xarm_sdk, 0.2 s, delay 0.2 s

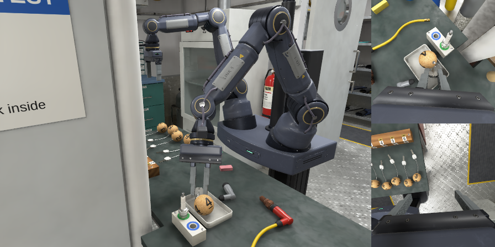R 403 -380 1155, 0 0 -100, 0 -100 0, 110. L 551 260 942, 31 39 -87, 78 -63 0, 21. Camera 850 729 1322, -46 -83 -32, -87 49 -2
right.set_servo_cartesian([402.7, -379.7, 1155.0, -180.0, 0.1, 0.0])
right.set_gripper_position(850)
left.set_servo_cartesian([551.2, 259.7, 942.0, -179.7, -30.0, 50.9])
left.set_gripper_position(162)

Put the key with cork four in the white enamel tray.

right.set_servo_cartesian([402.8, -380.0, 1154.9, -180.0, 0.1, 0.0])
left.set_servo_cartesian([550.6, 259.1, 943.5, -179.6, -30.0, 50.9])
left.set_gripper_position(301)
